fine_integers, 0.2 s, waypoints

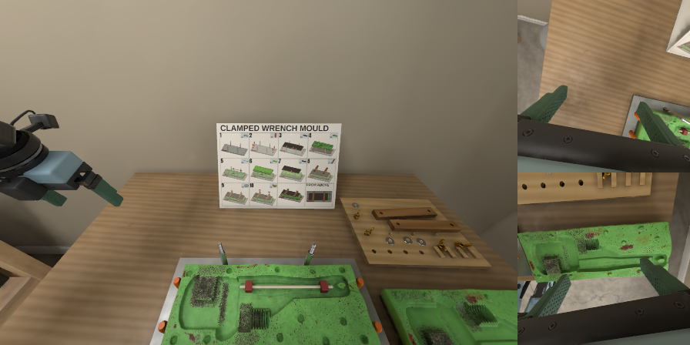R 270 -509 176, -1 0 -100, 15 -99 0, 110. L 431 355 240, 21 0 -98, 0 -100 0, 110. Base. Head 0 40. Camera 195 0 511, 77 0 -64, 0 -100 0
26972,-50862,17606,-31305,-2293,119,10994,43077,35506,23971,-31201,-25,-3390,11000,0,0,0,15,6973

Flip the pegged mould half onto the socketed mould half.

24345,-53884,14892,-31422,-722,118,10994,43069,35486,24021,-31152,-171,-3472,11000,-20,48,1,-34,6959
